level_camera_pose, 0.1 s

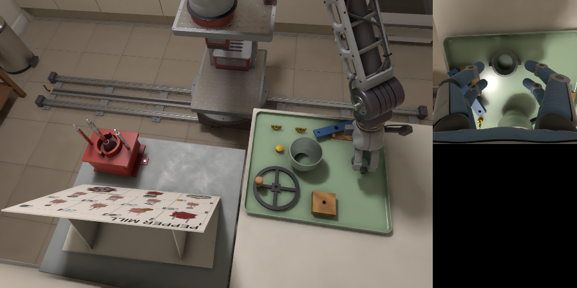R 352 765 361, 23 97 -5, -18 0 -98, 69, tips 19 -43 147, 18 42 147, -18 42 147, -18 -42 147. Base. Camera 832, -6 88 46, 100 7 0
R588691340523597495482500402069t500500500i500500500m500500500r500500500 B500500500

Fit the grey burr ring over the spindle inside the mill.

R588693340523597495482500402069
